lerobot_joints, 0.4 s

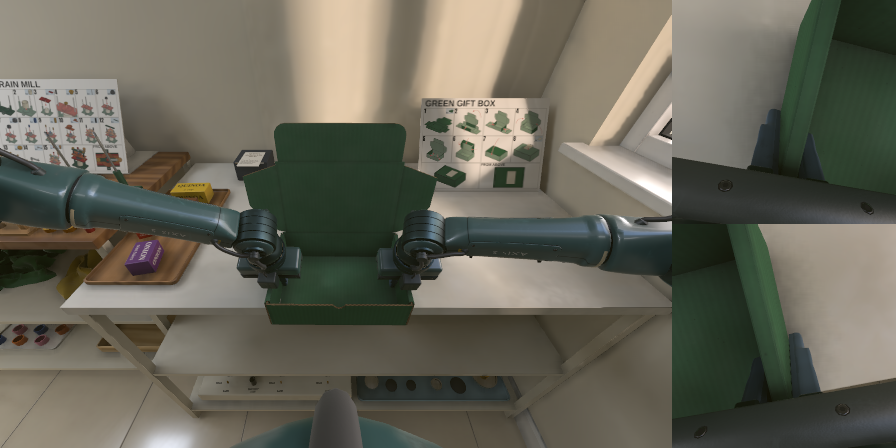R joints 84 38 -101 109 -119 73 77, 479 -136 21, 33 -1 -94, -1 -100 1, 12. L joints 101 30 -122 108 -111 59 85, 483 123 22, 34 1 -94, -1 -100 -1, 9. Torso joints 340. Base. Head 0 39. Camera 113 0 479, 78 0 -63, 0 -100 0
{"right_j1.pos": 83.8, "right_j2.pos": 38.3, "right_j3.pos": -100.8, "right_j4.pos": 108.9, "right_j5.pos": -118.6, "right_j6.pos": 73.4, "right_j7.pos": 77.4, "right_grip.pos": 11, "left_j1.pos": 101.1, "left_j2.pos": 30.4, "left_j3.pos": -122.2, "left_j4.pos": 107.7, "left_j5.pos": -110.6, "left_j6.pos": 58.8, "left_j7.pos": 84.6, "left_grip.pos": 8, "t1.pos": 339.7, "forward.pos": 0.0, "left.pos": 0.0, "turn_left.pos": 0.0, "pan.pos": 0.0, "tilt.pos": 39.0}

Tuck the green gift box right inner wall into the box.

{"right_j1.pos": 83.5, "right_j2.pos": 38.0, "right_j3.pos": -101.2, "right_j4.pos": 109.1, "right_j5.pos": -121.1, "right_j6.pos": 73.6, "right_j7.pos": 79.3, "right_grip.pos": 0, "left_j1.pos": 100.4, "left_j2.pos": 30.0, "left_j3.pos": -122.7, "left_j4.pos": 107.4, "left_j5.pos": -112.8, "left_j6.pos": 58.5, "left_j7.pos": 85.9, "left_grip.pos": 0, "t1.pos": 339.5, "forward.pos": 0.0, "left.pos": -0.1, "turn_left.pos": 0.0, "pan.pos": -0.1, "tilt.pos": 39.0}
